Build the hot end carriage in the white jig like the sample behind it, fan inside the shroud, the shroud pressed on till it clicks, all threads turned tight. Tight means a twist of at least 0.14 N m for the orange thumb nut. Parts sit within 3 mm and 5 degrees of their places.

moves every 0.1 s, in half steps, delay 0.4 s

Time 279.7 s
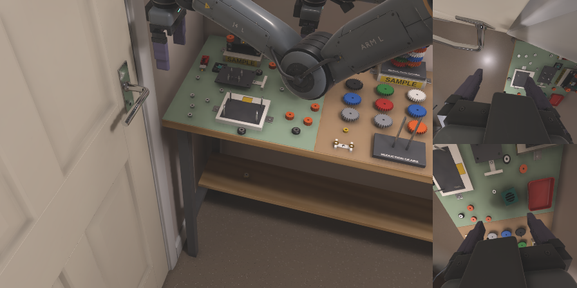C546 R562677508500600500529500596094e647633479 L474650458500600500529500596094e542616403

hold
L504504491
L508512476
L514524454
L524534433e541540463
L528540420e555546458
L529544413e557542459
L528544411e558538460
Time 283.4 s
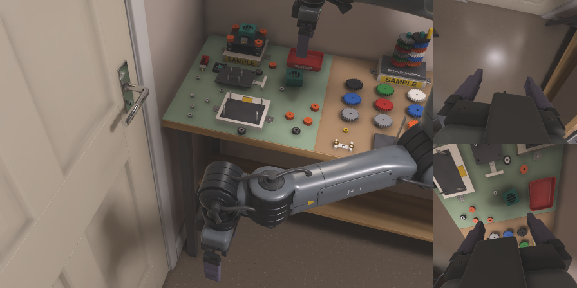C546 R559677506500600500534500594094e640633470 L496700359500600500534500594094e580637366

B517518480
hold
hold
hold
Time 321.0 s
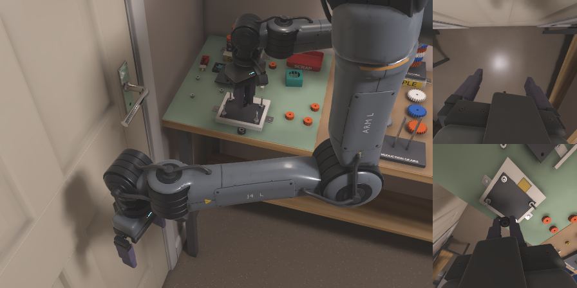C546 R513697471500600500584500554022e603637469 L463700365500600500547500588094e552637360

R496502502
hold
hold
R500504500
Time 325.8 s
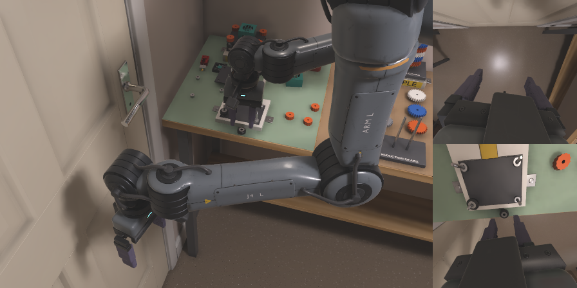C546 R517705458500600500598500481038e603637465 L463700365500600500547500588094e552637360

R500526500
R500516500
hold
hold
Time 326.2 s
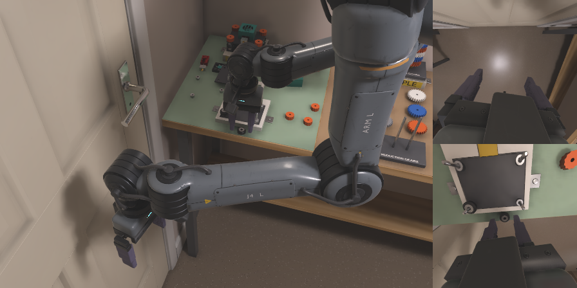C546 R517711459500600500598500481038e602637461 L463700365500600500547500588094e552637360

R500500500500500500474
hold
hold
hold
hold
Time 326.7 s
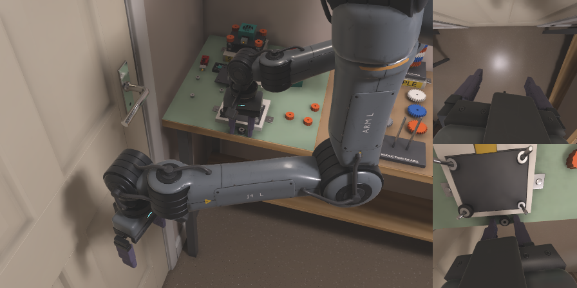C546 R517713459500600500598500481038e602637460 L463700365500600500547500588094e552637360

hold
R500496500
R500482500
R499464503
R497438511
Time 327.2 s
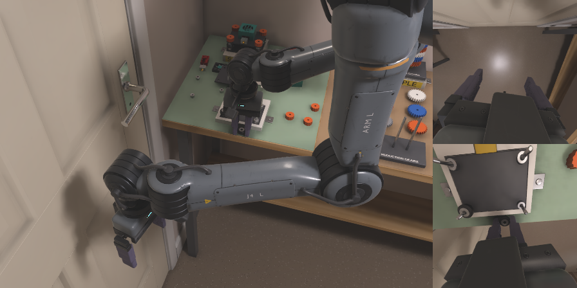C546 R517713459500600500598500481022e602637460 L463700365500600500547500588094e552637360

R495420521
R493432533500490500500
R491454543499478498500
R488478549499470498500
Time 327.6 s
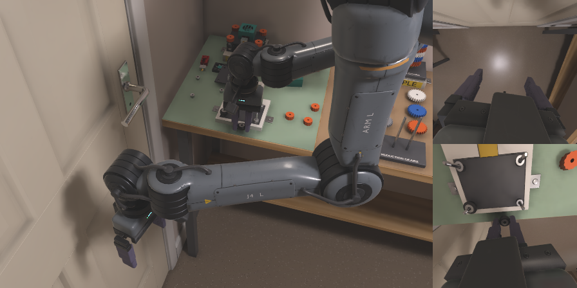C546 R516705460500600500598500481022e603637465 L463700364500600500547500588094e552637360

R485496558500464500500
R484508569500464500500
R483512579500466500500
R484514569500470500500
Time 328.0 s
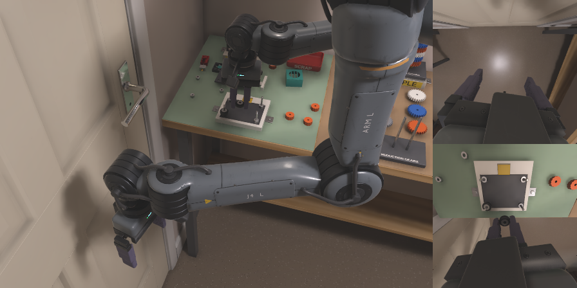C546 R514694469500600500600500495022e602637472 L463700365500600500547500588094e552637360

R488514547501474502500
R495512525501482502500
R498508513500490500500
hold
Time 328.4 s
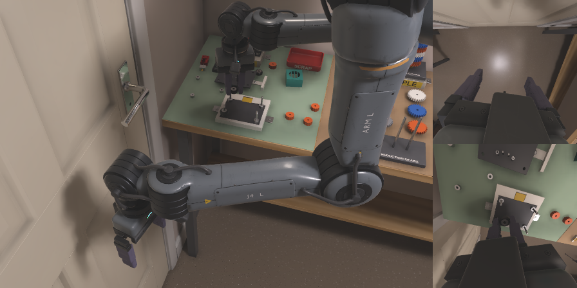C546 R511696484501600499598500521022e599637469 L463700365500600500547500588094e552637360

hold
hold
hold
R500504500
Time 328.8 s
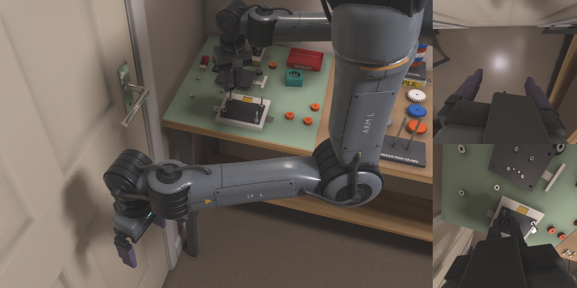C546 R510698488500600499595500530022e597637469 L463700365500600500547500588094e552637360

R499508498
R499512498
R500516500
R500522500
R500526500
